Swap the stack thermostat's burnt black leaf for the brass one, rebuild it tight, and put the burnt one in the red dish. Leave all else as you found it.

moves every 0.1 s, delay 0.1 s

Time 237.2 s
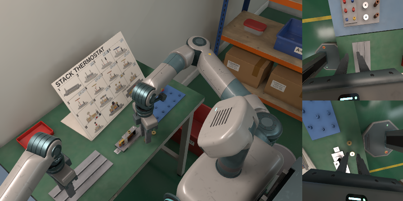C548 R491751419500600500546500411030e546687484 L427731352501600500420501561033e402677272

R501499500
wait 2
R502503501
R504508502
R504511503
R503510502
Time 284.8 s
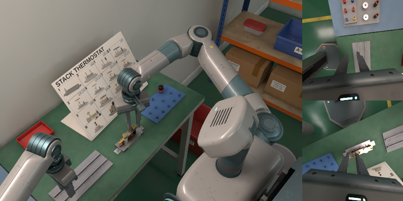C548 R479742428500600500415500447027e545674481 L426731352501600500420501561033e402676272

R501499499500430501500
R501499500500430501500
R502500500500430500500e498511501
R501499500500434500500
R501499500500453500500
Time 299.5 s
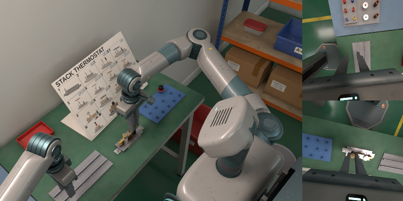C548 R478742428500600500434500425018e544676482 L426731352501600500420501561033e402676272

R502500500500570500500
R502500500500570500500
R502500500500570499500
R502500500500570499500e499486496
R502500500500570499500
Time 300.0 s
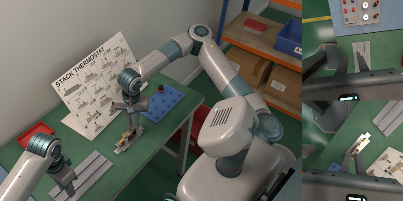C548 R478742428500600500405500532018e545669481 L426731352501600500420501561033e402676272

R502500500500570500500
R502500500500570500500
R502500500500570499500e500485495
R502500500500570499500
R502500500500571499500
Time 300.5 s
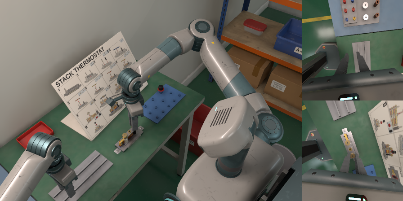C548 R478742428500600500471500596018e546664479 L426731352501600500420501561033e402676272

R502499500500571500500
R502500500500570500500e499483493
R502500500500570499500
R502500500500570499500
R502500500500572499500
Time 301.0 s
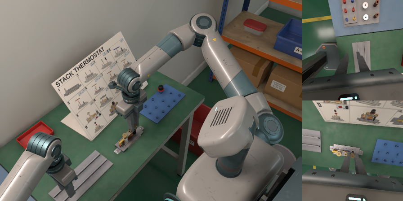C548 R478742428500600499578501563018e546655476 L426731352501600500420501561033e402676272

R502499500501573499500e498479489
R502499500501573499500
R502499500501560499500
R502499500500536500500
R502499500500502500510
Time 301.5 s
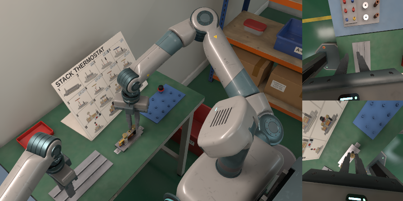C548 R478742428500600500596500473018e546647472 L426731352501600500420501561033e402676272

R502499500500467500509
R501499500500442500500e498518508
R500500500500430500500
R500499500500428500500
R501499500500428500500
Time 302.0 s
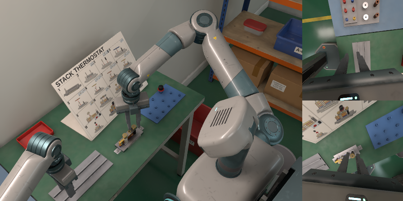C548 R478742428500600500588500547027e546654475 L426731352501600500420501561033e402676272

R502499500500429501500e500519508
R502500500499430501500
R502500500499430500500
R501500500500430500500e498517506
R501499500500430500500
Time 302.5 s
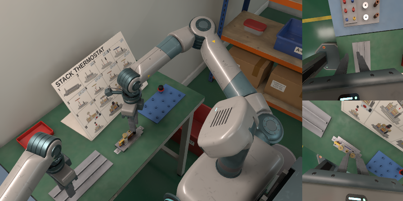C548 R479743428500600500511500599027e546660478 L426731352501600500420501561033e402677272

R501499499500430501500
R501499500500430501500
R501500500500430500500e498516504
R501499500500430500500
R501499500500430500500
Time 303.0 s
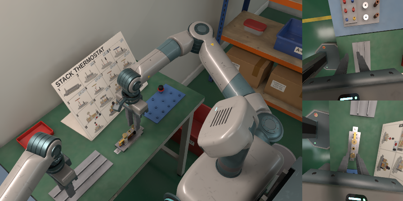C548 R478743428500600500413500549027e545668480 L426731352501600500420501561033e402676272

R502499500500430500500e499513503
R502500500500430500500
R502500500500430500500
R501499500499430500500e498513502
R501499500500430500500
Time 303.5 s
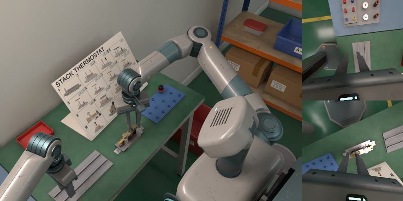C548 R479743428500600500415500447027e545674481 L426731352501600500420501561033e402676272

R501499500500430500500
R501500499500430501500e499512502
R501500500500430500500
R501499500500430500500
R502499500500443500500
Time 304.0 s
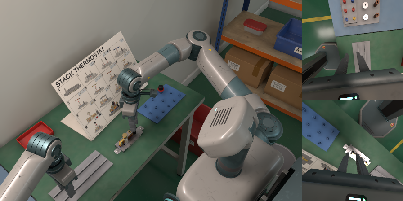C548 R478743428500600500505500400027e544679482 L426731352501600500420501561033e402676272

R502499500500465500500
hold
hold
hold
hold
R501499500500501500473
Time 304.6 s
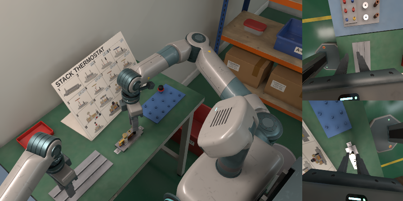C548 R479742428500600500535500406027e544681482 L426731352501600500420501561033e402676272

hold
hold
hold
R501499500500512501500
R501500500500535501500e502494500
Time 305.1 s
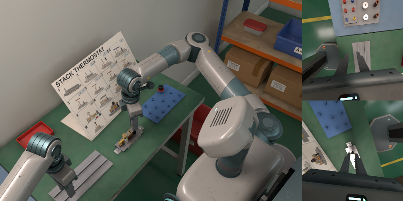C548 R479742428500600500532500405019e544681482 L426731352501600500420501561033e402676272

R501500500500556500500
R501499500500567500500
R501499500500570500500e500490498
R501500500500570500500
R502500500500570500500e500487497
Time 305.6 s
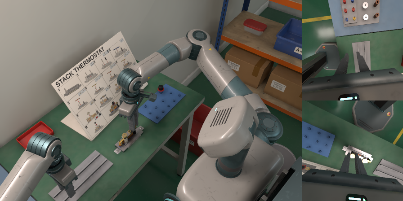C548 R478743428500600500442500419019e544676482 L426731352501600500420501561033e402676272

R502499500500570500500
R502499500500570500500
R502499500500570499500e500488497
R502499500500571499500
R502499500500571499500
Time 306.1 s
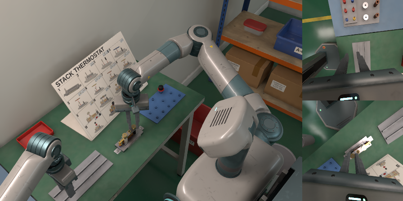C548 R478743428500600500401500512019e545671481 L426731352501600500420501561033e402676272

R502499500500571499500e501486497
R502499500500570500500
R502500501500570500500
R502500500500570500500
R503499500500570499500e500485495
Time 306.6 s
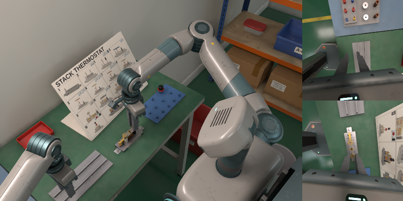C548 R478743428499600500463500593019e546665479 L426731352501600500420501561033e402676272

R503499500500571499500
R502500500500571499500
R502500500500571499500e499483493
R502500500500570499500
R502500500500570499500
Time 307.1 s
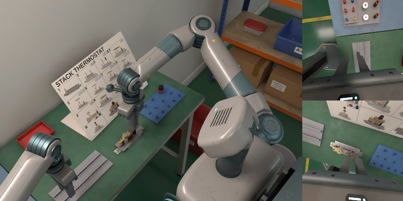C548 R478743428500600499555501583019e546659477 L426731352501600500420501561033e402676272

R502499500501558500500
R502499500501535500500
hold
R502499501500505500500
hold
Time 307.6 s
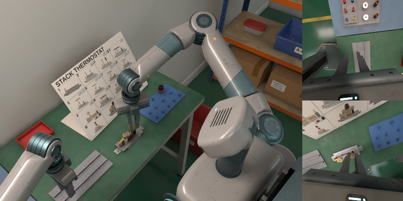C548 R478743428500600500593500536018e546653475 L426731352501600500420501561033e402676272

hold
hold
hold
R501499501500496500510
R501499501500476500500
R501499500500453500500e498511504
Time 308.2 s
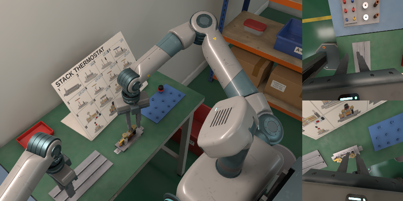C548 R479743428500600499590500543028e546654476 L426731352501600500420501561033e402676272

R501499500500436500500
R501499499500430500500
R501500499500429501500
R501500500500429501500e499518506
R502500500500428501500
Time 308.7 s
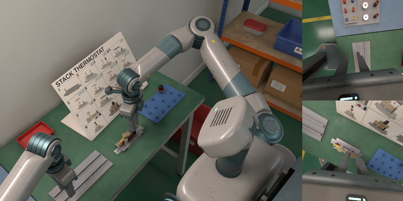C548 R478743428500600500522500598028e546660478 L426731352501600500420501561033e402676272

R502499500500432500472
R501499500500453500500
R501499500500476500500
hold
R502499499500502500500
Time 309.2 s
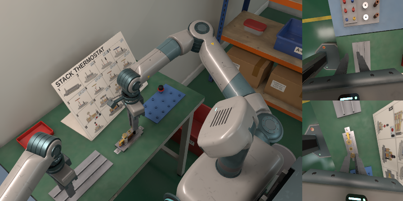C548 R478743428500600500450500586018e545666480 L426731352501600500420501561033e402677272

R502499499500524500500e500493498
R501499500500547500500
R501499500500564500500
R501499500500571500500
R501499500500573500500e500483494
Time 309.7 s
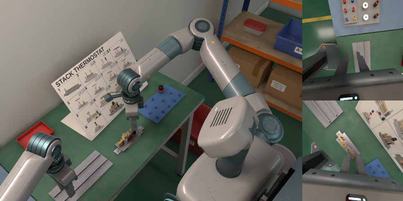C548 R479743428500600500512500599019e546662478 L426731352501600500420501561033e402676272

R501499500500573500500
R501499501501573500500
R502499501501572500500e499481491
R502499501501572500500
R502499500500569500500
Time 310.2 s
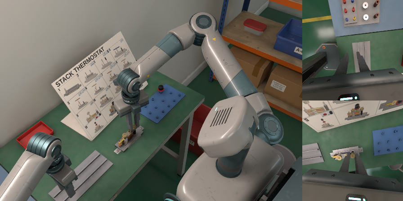C548 R478743428500600500590500544020e546655476 L426731352501600500420501561033e402676272

R502499500500548500500
R502499500500525500500
hold
hold
hold
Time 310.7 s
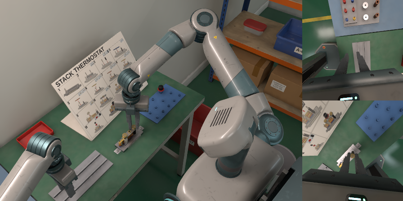C548 R478743428499600500600501493018e546650474 L426731352501600500420501561033e402676272

R501499500500501499512
hold
hold
R501499500500500500500
R502498500500500500504
R503491502
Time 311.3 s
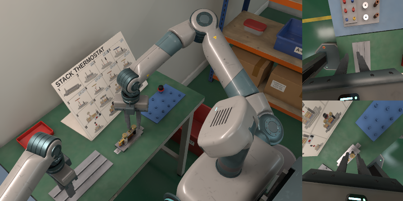C548 R478743428500600500600500492034e546650473 L426731352501600500420501561033e402676272

R505484506500498501500
R512483521500488501500
R519487536500475500500
R524493546500461500500e539534530
R526497549500451500500e540541530
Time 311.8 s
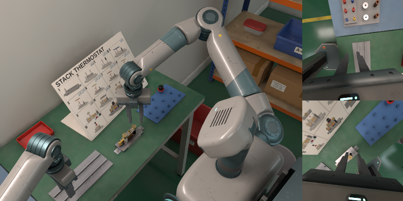C548 R482737436500600500599500510034e557652479 L426731352501600500420501561033e402676272

R526500549500446500500
R525500548500444500500
R525499546500444500500
R525499546500444500500
R525500547501445501500
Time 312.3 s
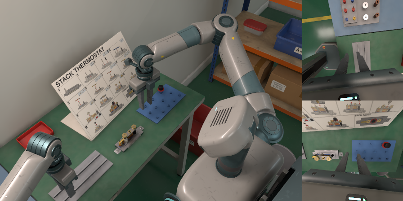C548 R493737457500600499560501580034e574666488 L426731352501600500420501561033e402676272

R524500547501445501500e533515507
R524500547501445501500
R524500545500444500500
R523502543500444500500
R522505541500444500500
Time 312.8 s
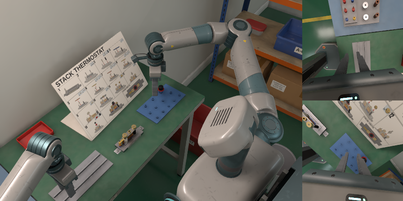C548 R503737478500600499481501598034e589673491 L427731352501600500420501561033e402677272

R518509533501451500500e516512502
R512512521501460500500e509508501
R506512510501472500500e503507501
R503509503500483500500
R501506501500491500500
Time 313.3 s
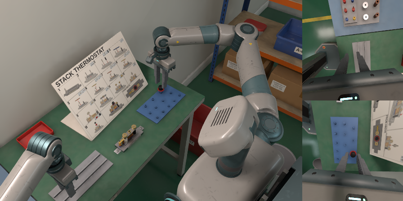C548 R509742489500600500427500568034e594678492 L427731352501600500420501561033e402677272

hold
R501500500501498500500
R501499500
hold
hold
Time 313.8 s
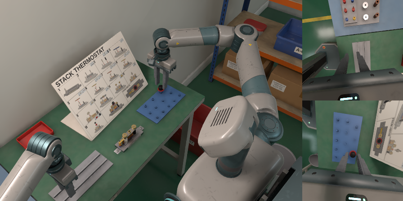C548 R509743490500600500423500563034e594678492 L427731352501600500420501561033e402677272

hold
hold
R500499499
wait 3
R500505499
R500510499
R500513499
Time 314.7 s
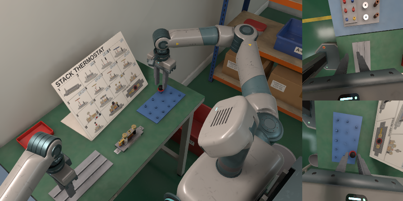C548 R508745490500600500423500563034e593679492 L427731352501600500420501561033e402677272

R500512500
R501508500
R501504500500500500478
hold
R501499499
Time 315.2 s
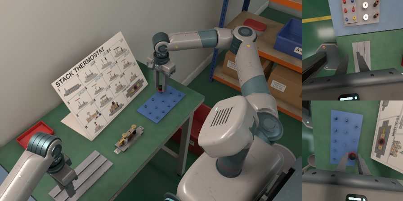C548 R508748490500600500423500563023e593681492 L427731352501600500420501561033e402677272

hold
R501498499
R501493499
R501487499
R500480499
R499476496500498500500
R492473485500489500500
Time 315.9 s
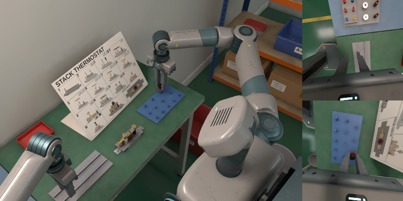C548 R508744490500600500423500563023e593678492 L427731352501600500420501561033e402677272

R485473471500477500500
R476479458500461500500e470487498
R472486449500448500500e462489497
R470491446499440500500
R470492445499438500500
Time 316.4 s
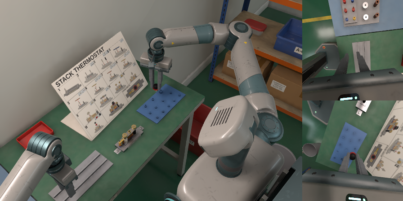C548 R500735474500600501402500518023e581673491 L427731352501600500420501561033e402676272

R470493445499437500500
R470493444499437501500e453499492
R470493444499437501500e451498489
R470493445499437501500e450499487
R470495445500437500500e446502484
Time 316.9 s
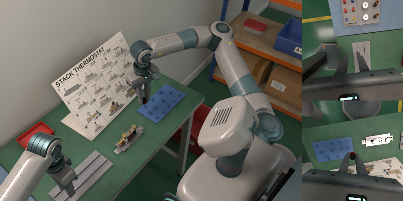C548 R486732450500600500429500430023e560672487 L426731352501600500420501561033e402677272

R470498445500437500500e446504482
R471499447500437500500e448505480
R474500451499439501500
R480500462499450501500
R487500474499464501500
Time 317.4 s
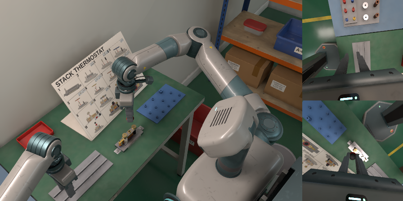C548 R473731427500600500516500401023e538674478 L426731352501600500420501561033e402676272

R493500485500478501500
R497500492500488500500
R499499496500494500500
R500499498500497500500
hold
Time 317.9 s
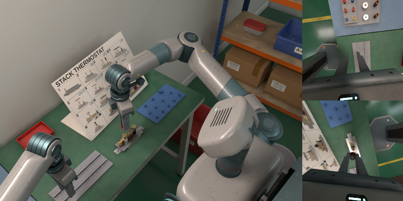C548 R470732421500600500543500410023e534676476 L426731352501600500420501561033e402676272

hold
hold
hold
hold
R502499500
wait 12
R507502503500496500500
R512505505500493500500
R514508505500493500500
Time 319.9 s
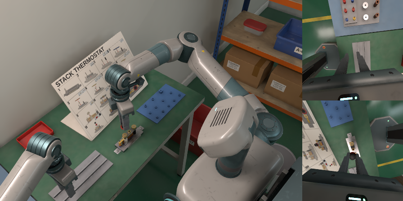C548 R470732421500600500544500410023e534676476 L426731352501600500420501561033e402676272

R512510504500494500500
R508510502
R504510501
R502509500
R501508500
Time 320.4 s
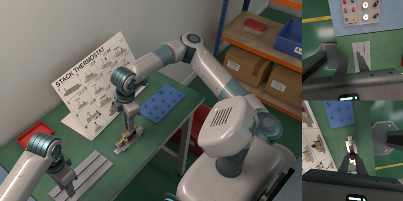C548 R474737423500600500552500414023e537680479 L426731352501600500420501561033e402676272

R501505500
hold
hold
R502500500500523501500e502495500
R502500499500546501500
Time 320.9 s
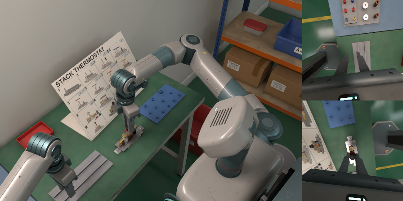C548 R474739423500600500551500414023e537680479 L426731352501600500420501561033e402676272

R502500499500563500500
R502500499500568500500
R501500499500569500500e502488499
R501500499500569500500
R501500500500569500500
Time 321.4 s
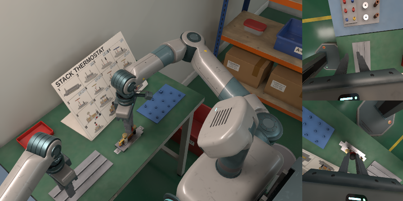C548 R474739422500600500460500408023e538675478 L426731352501600500420501561033e402676272

R501500500500569500500
R501500500500570500500e501486497
R501500500501571500500
R501500500501571500500
R501500501501572500500
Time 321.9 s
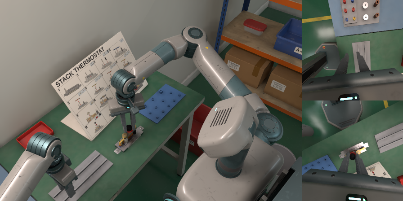C548 R474739422500600500400500491023e539669477 L426731352501600500420501561033e402676272

R501500501500572500500e501485496
R501500501500572499500
R501500501500572499500
R501500501501573499500e500483494
R501500501501573499500
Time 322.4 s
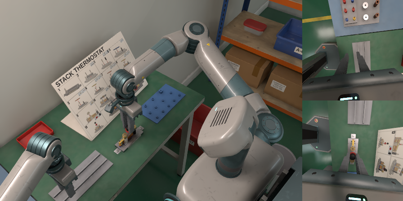C548 R474739422500600499437500578023e540664476 L426731352501600500420501561033e402676272

R502500501500572499500
R502500501500572500500e502481493
R502500502500572500500
R502500501500572499500
R502500501500572499500
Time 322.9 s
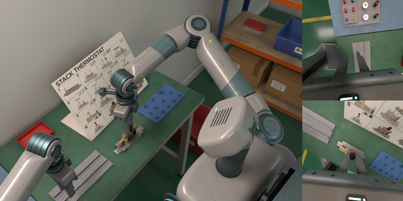C548 R474739423500600500551501586023e541653472 L426731352501600500420501561033e402676272

R503500501500573500500e501478489
R503500501500573500500
R503500501500572500500
R503500500500572499500
R503500500500557499500
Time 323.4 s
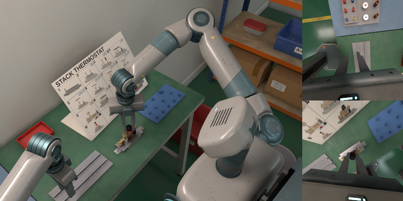C548 R474739423499600499600501504023e542645469 L426731352501600500420501561033e402676272

R502500500500533499510
R502500500500497500509
R501499500500464500500e498512507
R501499500500441501500
R501499500500431501500
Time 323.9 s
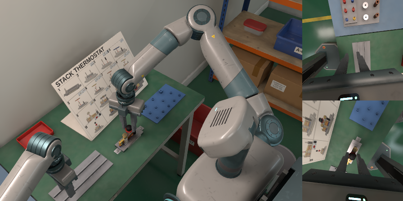C548 R474739423500600500596500471032e542642467 L426731352501600500420501561033e402676272

R501499500500428501500
R501499499500428500500
R501499500500428500500e497522509
R501499500500428500500
R501499500500428501500
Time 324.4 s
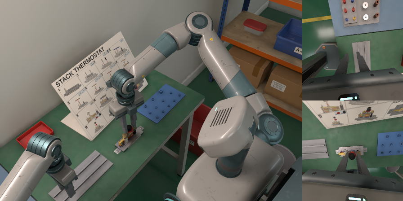C548 R474739423500600500563500578032e541654473 L426731352501600500420501561033e402677272

R501499499500428501500
R502500499500428500500e497519507
R502499500500427500500
R501499500500427500500
R501499500499428500500e498520506
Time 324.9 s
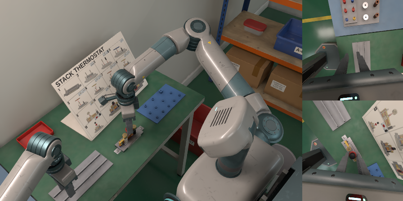C548 R474739423500600500470500595032e540661475 L426731352501600500420501561033e402676272

R501499500500428500500
R501499500500428500500e498516504
R501499499500428501500
R502500499500430500500
R501499500500431500500e498514503
